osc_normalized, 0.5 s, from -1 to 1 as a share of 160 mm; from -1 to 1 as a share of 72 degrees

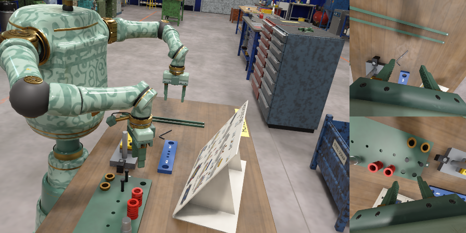R 441 -215 136, -2 0 -100, -70 72 1, 49. L 382 269 164, 1 -1 -100, 97 25 0, 66. Base. Camera 786 -957 663, -28 87 -42, 94 34 9

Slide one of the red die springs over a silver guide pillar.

[0.177, -0.345, -0.265, 0.000, 0.000, 0.000, 0.10, 0.000, 0.000, 0.000, 0.000, 0.000, 0.000, -0.19, 0.000, 0.000, 0.000]
